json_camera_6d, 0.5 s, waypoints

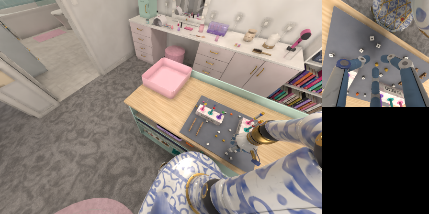R 408 224 597, 0 55 83, -83 -47 31, 29, tips 0 -22 147, 20 11 147, -19 11 147. Base. Camera 716, 0 -56 -83
{"arm": {"position": [0.408, 0.224, 0.597], "rotation": [-0.565, 0.687, -0.457, -0.825, -0.470, 0.314], "gripper": 0.029, "thumb": [0.000, -0.022, 0.147], "index": [0.020, 0.011, 0.147], "middle": [-0.019, 0.011, 0.147]}, "base": [0.000, 0.000, 0.000]}

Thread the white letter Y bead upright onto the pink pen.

{"arm": {"position": [0.415, 0.283, 0.602], "rotation": [-0.467, 0.733, -0.495, -0.884, -0.383, 0.266], "gripper": 0.029, "thumb": [0.000, -0.022, 0.147], "index": [0.020, 0.011, 0.147], "middle": [-0.019, 0.012, 0.147]}, "base": [0.000, 0.000, 0.000]}
